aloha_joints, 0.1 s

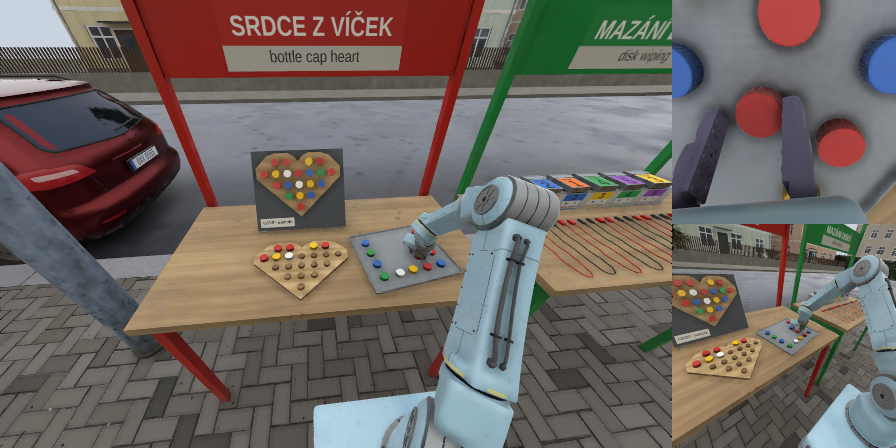R joints 35 45 23 101 -66 35 -115, 599 -221 24, 23 -25 -94, -71 -70 2, 41. Torso joints 508. Base. Camera 26 176 659, 78 -8 -62, -10 -100 0
[0.612, 0.781, 0.406, 1.769, -1.160, 0.611, -2.006, 0.58, 0.508, 0.000, 0.000, 0.000]

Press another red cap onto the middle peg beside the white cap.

[0.612, 0.781, 0.407, 1.769, -1.160, 0.611, -2.007, 0.58, 0.508, 0.000, 0.000, 0.000]
